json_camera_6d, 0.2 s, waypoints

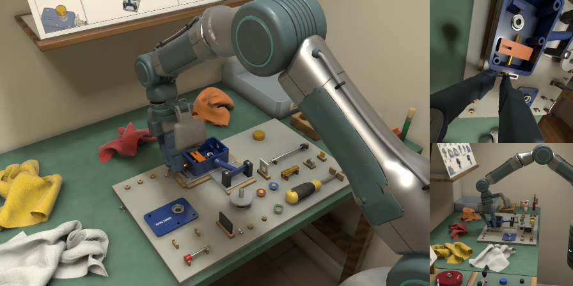R -95 58 982, 14 90 41, 55 28 -79, 12. Base. Camera 695, 0 -80 -60
{"arm": {"position": [-0.095, 0.058, 0.982], "rotation": [0.824, -0.335, 0.456, 0.549, 0.278, -0.788], "gripper": 0.012}, "base": [0.000, 0.000, 0.000]}

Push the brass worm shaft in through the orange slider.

{"arm": {"position": [-0.097, 0.056, 0.979], "rotation": [0.824, -0.337, 0.456, 0.550, 0.278, -0.788], "gripper": 0.012}, "base": [0.000, 0.000, 0.000]}
